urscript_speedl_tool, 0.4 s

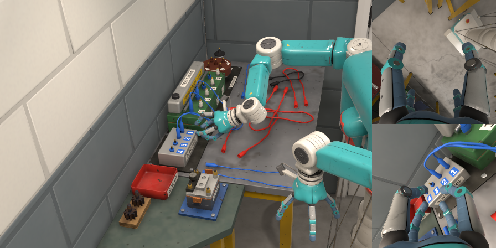R -30 956 1404, -85 46 27, 39 88 -27, 36, tips 0 -25 123, 25 0 123, 0 25 123, -25 0 123. L 235 897 889, 1 100 1, 4 -1 100, 126, tips 0 73 123, 73 0 123, 0 -73 123, -73 0 123. Base. Camera 1881, -5 55 83, 100 9 0

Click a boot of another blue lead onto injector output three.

speedl(in_tool([-0.026, 0.037, -0.036, -0.53, 0.25, 1.27]), a=5) # right
rq_move(182) # right
set_thumb([0.000, 0.000, 0.000]) # right
set_index([0.000, 0.000, 0.000]) # right
set_middle([0.000, 0.000, 0.000]) # right
set_ring([0.000, 0.000, 0.000]) # right
speedl(in_tool([0.000, 0.000, 0.000, 0.00, 0.00, 0.00]), a=5) # left
rq_move(0) # left
set_thumb([0.000, 0.000, 0.000]) # left
set_index([0.000, 0.000, 0.000]) # left
set_middle([0.000, 0.000, 0.000]) # left
set_ring([0.000, 0.000, 0.000]) # left
set_base([0.000, 0.000, 0.000])
